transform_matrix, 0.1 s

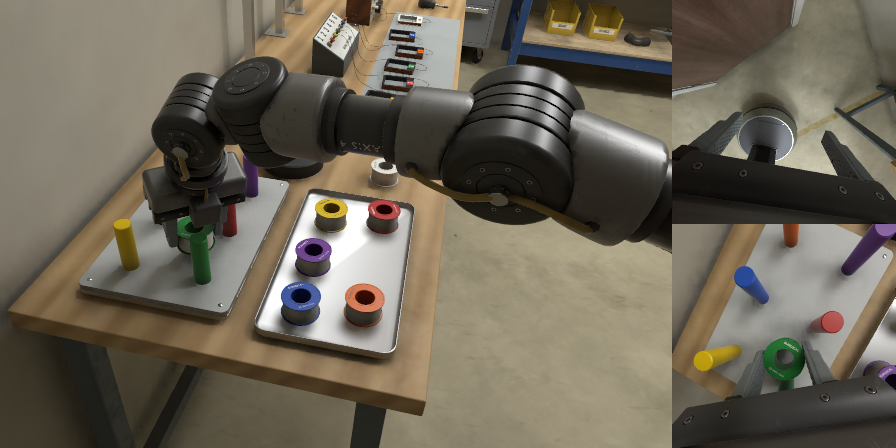R 478 -864 60, -2 -34 -94, -100 7 0, 49. L 526 -37 210, 0 0 -100, 0 -100 0, 110. Camera 657 -295 535, -46 -64 -62, -84 54 6
right matrix: -0.067 -0.997 -0.024 0.478 -0.939 0.071 -0.337 -0.864 0.338 0.000 -0.941 0.060; gripper: 0.049
left matrix: 1.000 0.000 -0.001 0.526 0.000 -1.000 0.001 -0.037 -0.001 -0.001 -1.000 0.210; gripper: 0.110

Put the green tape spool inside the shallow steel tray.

right matrix: -0.067 -0.997 -0.027 0.477 -0.939 0.072 -0.337 -0.866 0.338 0.003 -0.941 0.094; gripper: 0.039
left matrix: 1.000 0.000 0.000 0.526 0.000 -1.000 0.000 -0.037 0.000 0.000 -1.000 0.210
